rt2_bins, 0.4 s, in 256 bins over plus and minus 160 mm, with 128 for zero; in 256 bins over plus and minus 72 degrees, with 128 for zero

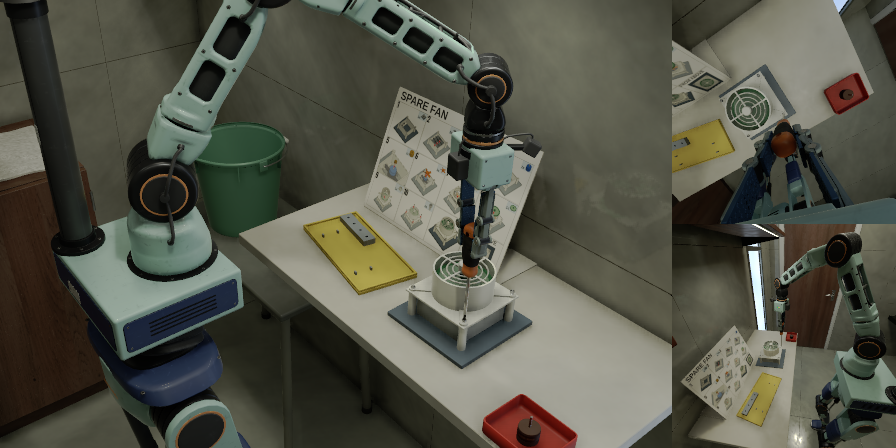R 439 -290 255, 1 -1 -100, -27 -96 1, 33. Base. Camera -381 -992 955, 51 67 -54, 80 -61 0

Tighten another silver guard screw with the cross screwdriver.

0 128 127 132 128 128 185 254 128 128 128
